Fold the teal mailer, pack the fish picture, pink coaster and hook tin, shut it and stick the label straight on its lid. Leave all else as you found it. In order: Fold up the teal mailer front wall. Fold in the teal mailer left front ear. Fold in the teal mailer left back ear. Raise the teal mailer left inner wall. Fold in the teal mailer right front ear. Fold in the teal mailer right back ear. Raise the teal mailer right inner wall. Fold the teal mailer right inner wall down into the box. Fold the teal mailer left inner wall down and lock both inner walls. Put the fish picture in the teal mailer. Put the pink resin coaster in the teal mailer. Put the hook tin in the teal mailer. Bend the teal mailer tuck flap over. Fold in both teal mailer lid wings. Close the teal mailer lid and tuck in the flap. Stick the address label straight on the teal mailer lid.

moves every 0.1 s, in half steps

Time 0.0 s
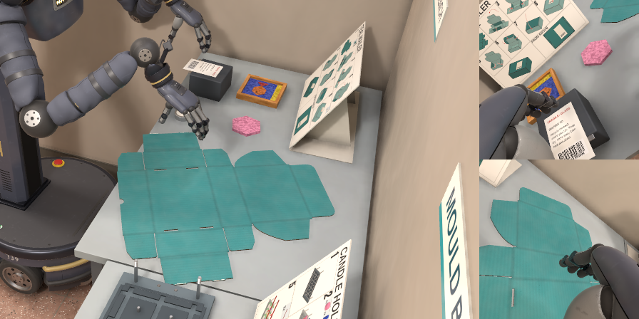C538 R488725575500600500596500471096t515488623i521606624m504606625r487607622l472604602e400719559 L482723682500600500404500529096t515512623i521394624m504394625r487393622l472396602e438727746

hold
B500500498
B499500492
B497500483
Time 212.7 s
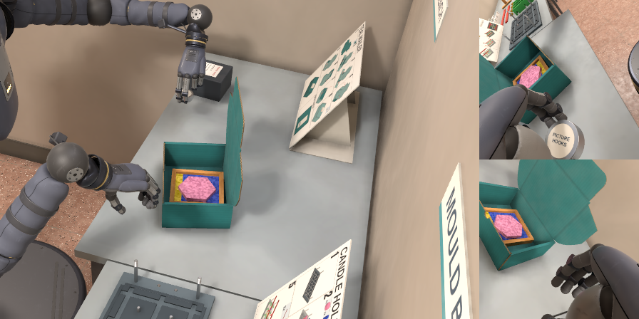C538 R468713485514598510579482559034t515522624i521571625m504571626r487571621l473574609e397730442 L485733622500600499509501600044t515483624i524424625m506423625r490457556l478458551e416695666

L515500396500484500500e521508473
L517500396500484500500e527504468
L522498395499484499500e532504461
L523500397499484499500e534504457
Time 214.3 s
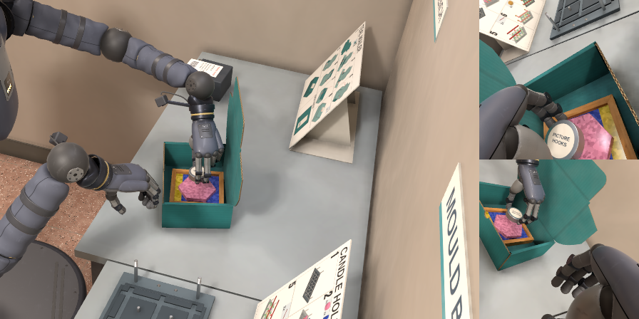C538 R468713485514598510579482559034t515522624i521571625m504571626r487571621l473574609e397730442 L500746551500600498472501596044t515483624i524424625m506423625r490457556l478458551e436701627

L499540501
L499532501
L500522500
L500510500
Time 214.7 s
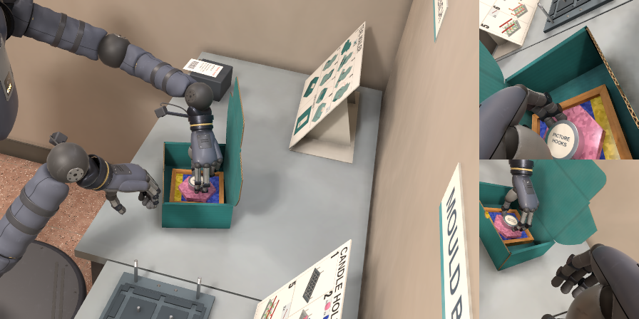C538 R468713485514598510579482559034t515522624i521571625m504571626r487571621l473574609e397730443 L500753552500600498472502596044t515483624i524424625m506423625r490457556l478458551e435704626

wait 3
Lt500491499i499504500m500505499
Lt500499500i500501500m500501500
Lt500501500i500499500m500499500
Lt500502500i500497500m500497500
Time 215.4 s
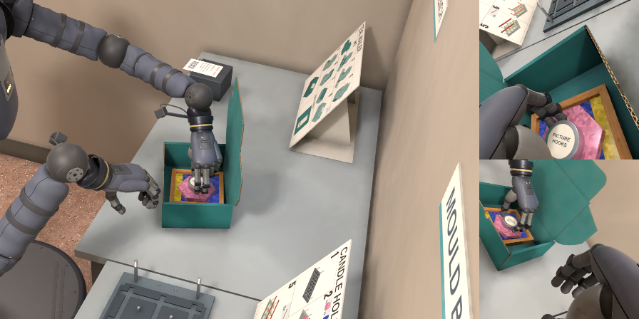C538 R468713485514598510579482559034t515522624i521571625m504571626r487571621l473574609e397730443 L500753551500600498472502596047t515485624i524422626m506422626r490457556l478458551e435704626

Lt500503500i500496500m500496500
Lt500507500i500493500m500493500r500501502l500501501
Lt500509500r500502504l501502503
Lt500508500r500501503l501502505
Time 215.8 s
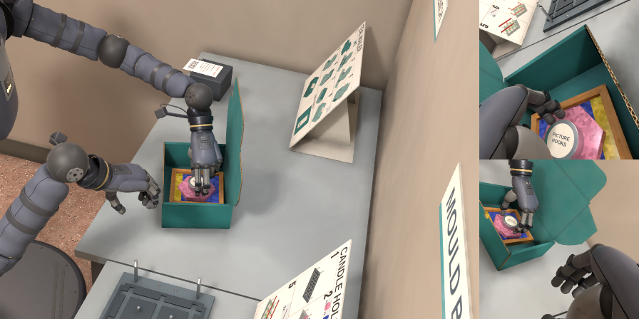C538 R468713485514598510579482559034t515522624i521571625m504571626r487571621l473574609e397730443 L500753552500600499472501596061t515492624i524415626m506415626r490459559l479460553e435704626

Lt500505500r500501506l500500504
Lt500500499l500500502
Lt500498500r500501505l500500502
Lr500500502
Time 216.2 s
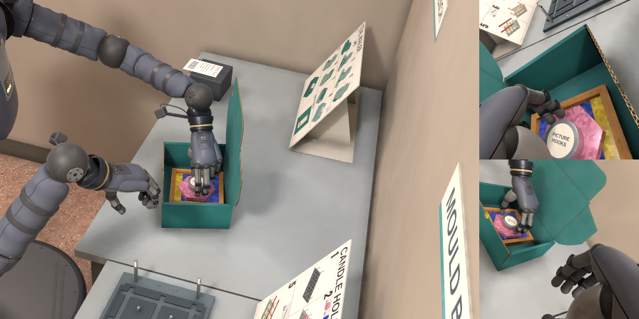C538 R468713485514598510579482559034t515522624i521571625m504571626r487571621l473574609e397730443 L500753552500600498472502596063t515493624i524415626m506415626r491460565l478460557e435704626

Lr500500502l500500502
Lt500499500
hold
R501500501 L500500503500498500500l500500501 B500500499
R502500506500498500500 L500500508 B500500495
R505500509 L499500511500498500500l501501501 B500500490
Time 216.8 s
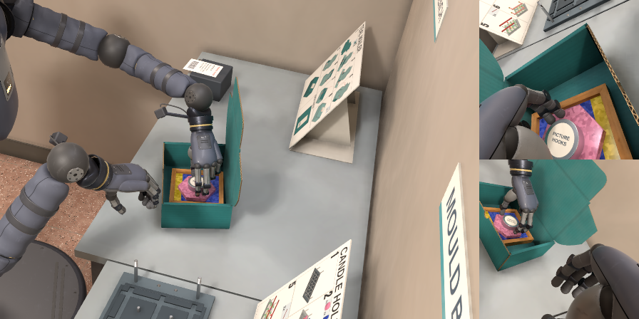C538 R468713485514598510579483559034t515522624i521571625m504571626r487571621l473574609e397730442 L500753552500600498472502596062t515492624i524415626m506415626r491460566l478460559e435704627

R506500510500498500500 L499500511500498500500 B500500485
R508500512500498500500 L499500514500496500500m501500500 B500500482
R508500515500496500500 L500500518500496500500 B500500481
R509498519500494500500 L500500524500496500500 B500500482
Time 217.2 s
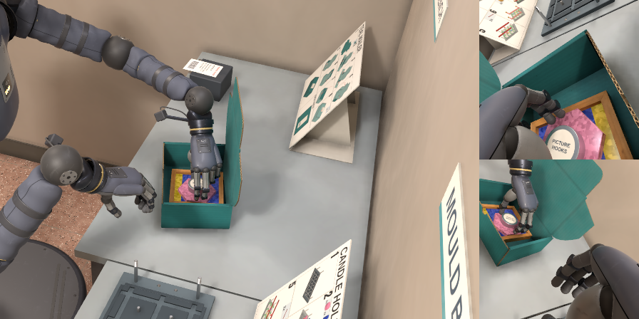C538 R466714481514598510580483557034t515522624i521571625m504571626r487571621l473574609e394729440 L500753547500600498474502597063t515493624i524415626m507415625r491460566l479461560e438705625

R511498522500494500500 L500500527500494500500t500498500 B500500485
R514500522500494500500 L501500528500494500500 B500500489
R513500521 L501500526500496500500
R510500518500496500500 L501500526500496500500t500499500
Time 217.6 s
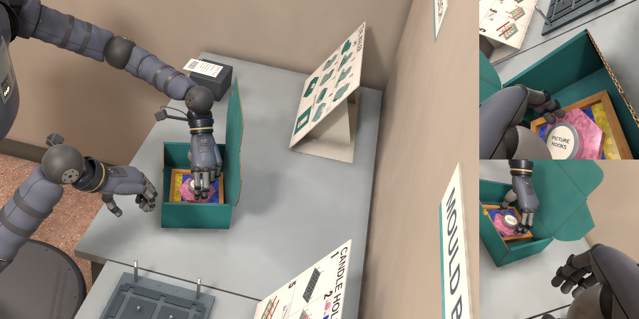C538 R467713483514599510580483558034t515522624i521571625m504571626r487571621l473574609e394728438 L500753549500600499473502596062t515492624i524415626m507415625r491460566l479461560e439705627

R508500515500496500500 L500500521500496500500
R506500510 L499500514
R502500506 L500500506500498500500
Lt500501500
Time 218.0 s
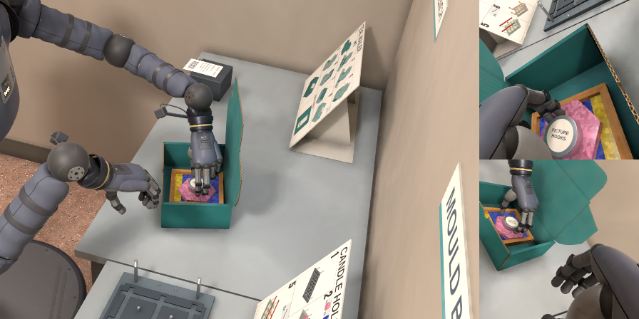C538 R468714485514599510579483559034t515522624i521571625m504571626r487571621l473574609e396727439 L500753552500600498471502596061t515491624i524415626m507415625r491460566l479461560e438706630

hold
hold
R523472523500512497500t500497500i500503500m500504500r500503500l500503500 L500476500
R546444545502526496500 L500452500
R556430554502532496500l500502500e607452509 L501428501
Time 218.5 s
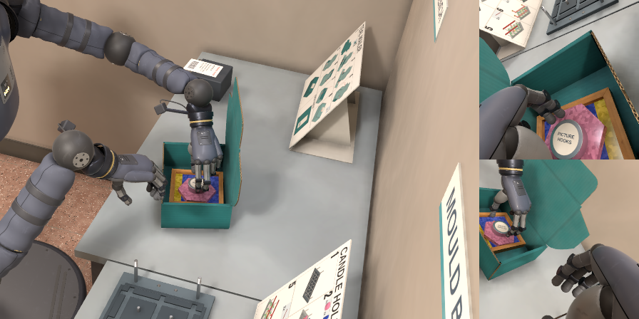C538 R472708489516598509583482552039t515520624i521573625m504574626r487574621l472577609e404723438 L500748552501600498471502596062t515492624i524415626m507415625r491460566l479461560e439704631

R555430556502532496500e612454526 L500422506
R555428556503530495500e610450536 L492424521497500500500
R555428556502530493500e600434531 L479442540496502498500
R556430557502530493500e592422528 L469468562493502498500
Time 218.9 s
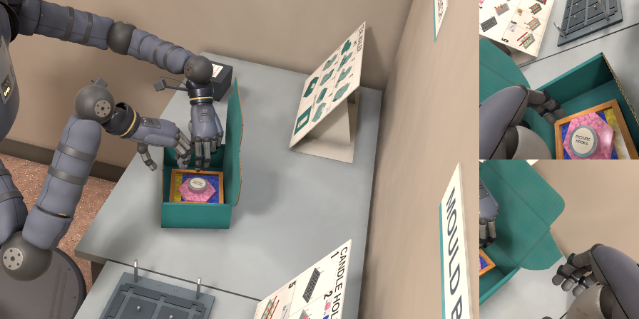C538 R485693501521598506592478531040t515519624i521574625m504575626r487574621l472577609e427712444 L498734556501600497472503596062t515492624i524415626m507415625r491460566l479461560e439698637

R555432558503530495500e583412530 L466492576490502498500
R556440563502526496500e577416541 L463504581489502499500
R558446569502522496500e569422551 L463506579490502498500
R558460574501516499500e561438563 L468516569493502498500
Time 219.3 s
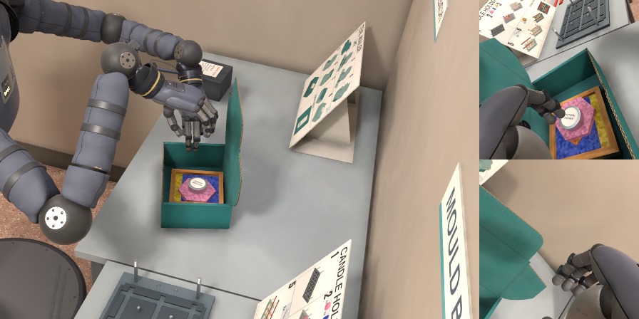C538 R497680514524597503596476512040t515519624i521574625m504575626r487574621l472577609e444694453 L491733572503599490473511596062t515492624i524415626m507415625r491460566l479461560e428701653

R559470579500508500500 L474528555494502500500
R557482583 L485540532496502501500
R559488584501500501500 L495550512
R559490584501500504500 L499552501
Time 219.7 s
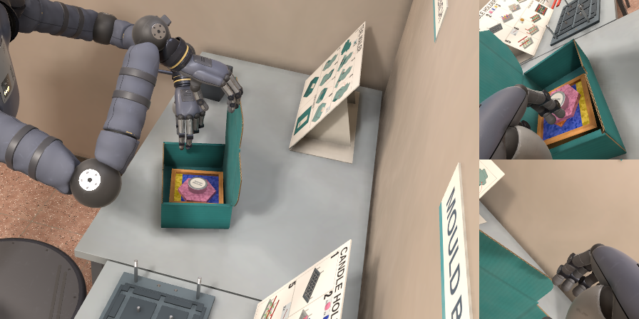C538 R509675531523597502597477509040t515519624i521574625m504575626r487574621l472577609e454686470 L487741580503599486474514596062t515492624i524415626m507415625r491460566l479461560e421705659

R556492584 L500548500
R544508571 L500532500
R532526551500500500500
R518544527
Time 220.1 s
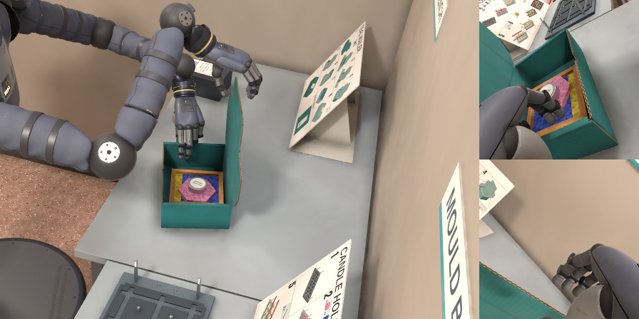C538 R519677546521598501597479508040t515519624i521574625m504575626r487574621l472577609e458683484 L487748580503599486474514596062t515492624i524415626m507415625r491460566l479461560e420708658

R507552507 L500498497
R501552499
R499548499
R499530501
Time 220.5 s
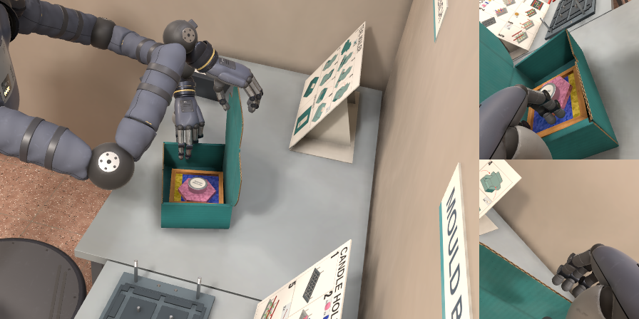C538 R520688547521598502597479508040t515519624i521574625m504575626r487574621l472577609e457689483 L487747579503599487474514596062t515492624i524415626m507415625r491460566l479461560e420708658

hold
R500500500
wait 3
R499500499
hold
hold
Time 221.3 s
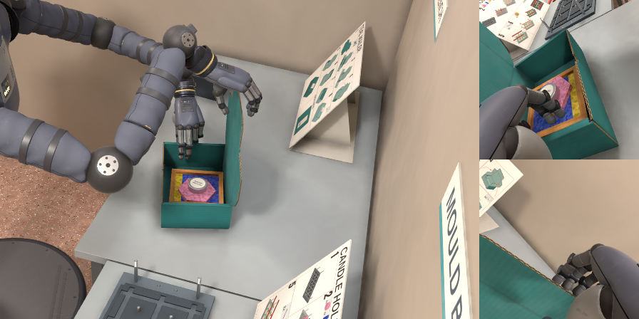C538 R520689547521598502597479508040t515519624i521574625m504575626r487574621l472577609e456690483 L487747580503599487474514596062t515492624i524415626m507415625r491460566l479461560e420708658

hold
Rt500505500i500495500m500494500r500496500l500496500 Lt500494500i500504500m499505500
hold
Rt500505500i500495500m500494500r500496500l500495500 Lt500495500i500504500m500505500
Rt500504500i500495500m500494500r500496500l500495500 Lt500496500i500505500m500505500
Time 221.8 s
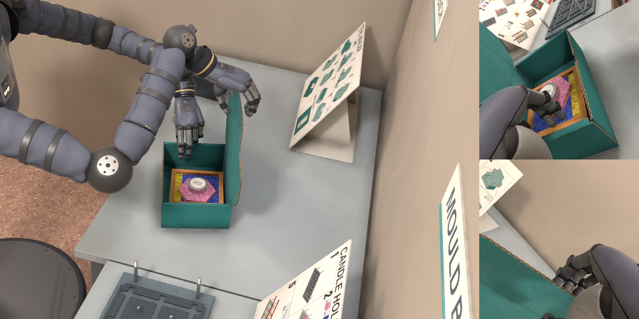C538 R520689547521598502597479508030t515524624i521569625m504569626r487570621l472573609e456690483 L487747580503599487474514596052t515487624i524419626m506420626r491460566l479461560e420708658

Rt500503500i500495500m500494500r500496500l500495500 Lt500496500i500505500m500505500
Rt500503500i500495500m500494499r500496500l500495500 Lt500496500i500505500m500505500
Rt500504500i500495500m500494499r500496500l500495500 Lt500496500i500506500m500505500
Rt500504500i500495500m500495500r500496500l500495500 Lt500496500i500506500m500505500
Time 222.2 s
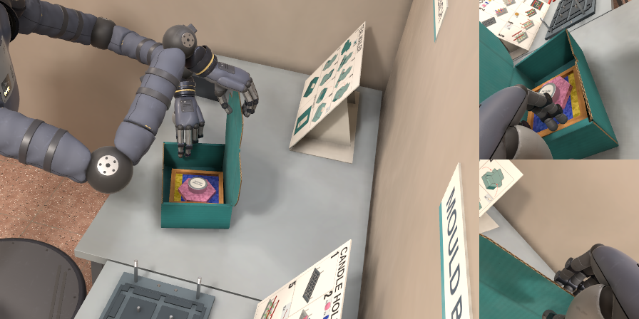C538 R520689547521598502597479508019t515528624i521563625m504561625r487565621l472566609e456690483 L487747580503599487474514596041t515482624i524426626m506426626r491460566l479461560e420708658

Rt500504500i500495500m500496500r500496500l500494500 Lt500496500i500506500m500505500
Rt500504500i500495500m500496500r500496500l500494500 Lt500496500i500506500m500505500
Rt500504500i500495500m500495500r500496500l500494500 Lt500496500i500506500m500506500
Rt500504500i500494500m500495500r500496500l501494500 Lt500496500i500506500m500506500
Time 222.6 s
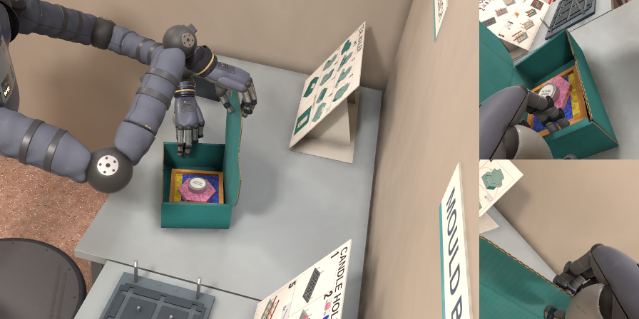C538 R520689547521598502597479508008t515533624i521556626m504556625r487560621l472558609e456690483 L487747580503599487474514596029t515477624i524433626m506433626r491460566l479461560e420708658

Rt500504500i500494500m500495500r500496500l501494500 Lt500496500i500506500m500506500
Rt500504500r500496500 Lt500496500i500506500m500506500
Rt500505500r500496500 Lt500495500i500507500m500506500
Rt501512496i499493497m500497498r500491500 Lt500495500i500507500m500506500
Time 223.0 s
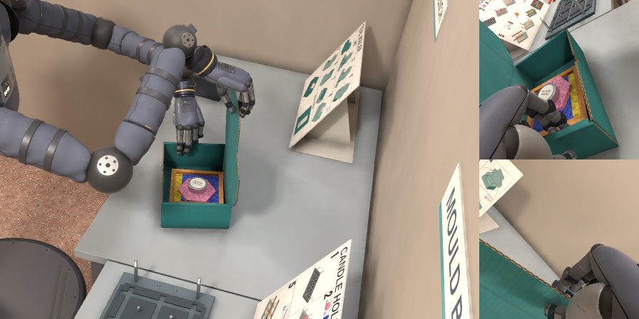C538 R520689547521598502597479508001t515536625i521551626m504552626r487555621l472553610e456690483 L487747580503599487474514596017t515472624i524441626m506440626r491460566l479461560e420708658

Rt502524489i498487493m500494496l500498499 Lt500495500i500507499m500501499
Rt504533483i498482491m501491495l501497499 Lt500495500i500506499m500500499
R500498500500500500500r501494497 Lt500495500i500502499
Ri500482492r502493497 Lt500495500
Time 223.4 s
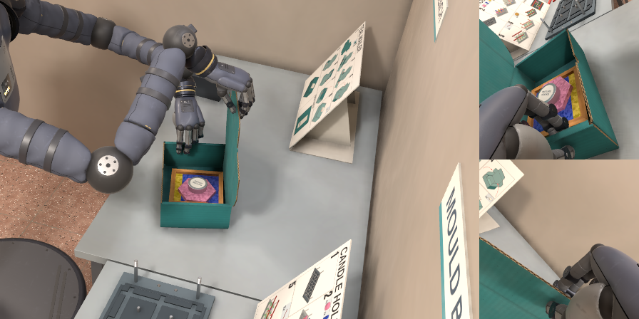C538 R520689547521598502597479509000t515538624i521550625m505551625r487551622l472553609e456690483 L487747579503599487474514596008t515467625i525446626m506441625r491460566l479461560e421708658

Lt500493498i498505498m500504499l500500499
Lt502481493i497512496m499510496r499500497l500500498
Rr501494497l500498499 Lt504470485i495518492m499515492l500500497
Lt504467484i495518492m499515492r500500497
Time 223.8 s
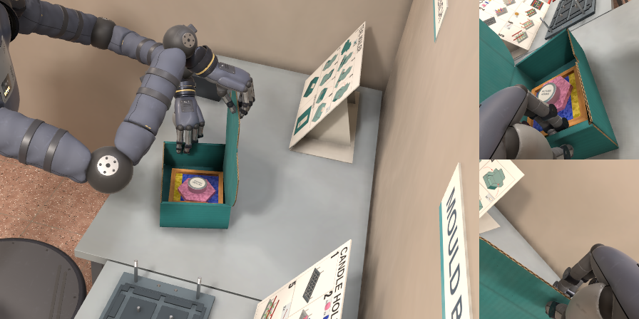C538 R520689547521598502597479509000t516538624i520550625m506550625r488550622l472552609e456690482 L487747580503599487474514596004t515465624i525447626m506443625r490460564l479461558e420708658

Li494519492m499516492r500500497l501499497
Lr500500497
Lt505466484m500515492r500500497l501499498
Lt506466483r500500497l500500498
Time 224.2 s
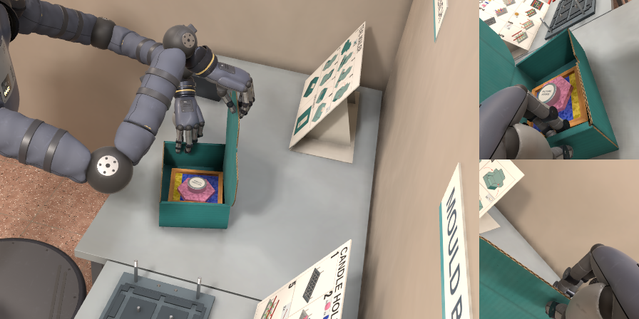C538 R520689547521598502597479509000t515538624i520550625m506550625r487550622l472552609e456690482 L487747580503599487474514596004t514465624i526449626m504444625r490460560l479460555e420708658

hold
Lr500499498l500500498
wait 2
Li493518491r500499499l500499499
hold
Rm499492496r501493496l502498500
Lr499499499l500499499
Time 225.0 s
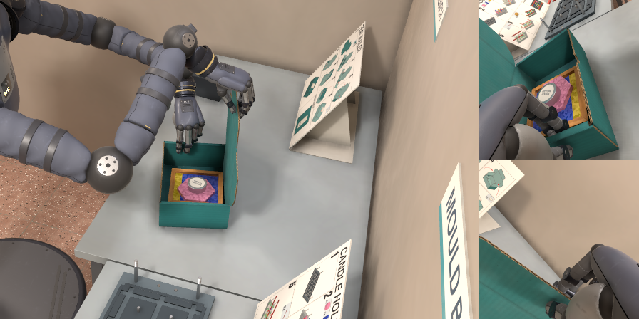C538 R520689547521598502597479509000t515538624i520550625m505550625r487550622l472552609e456690482 L487747580503599487474514596004t514465624i524449626m505444625r490458557l478459551e420708658

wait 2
Rm501493497l501498499
hold
R497498500
Re502492496
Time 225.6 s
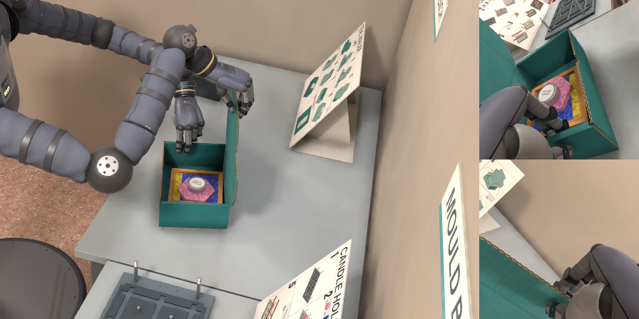C538 R520689547521598502597479509000t515538624i520550625m504550625r487550622l472552609e456690482 L487747580503599487474514596004t514465624i524448626m505444625r490458556l478458551e420708658

R499498501
hold
hold
R476500497501502486500
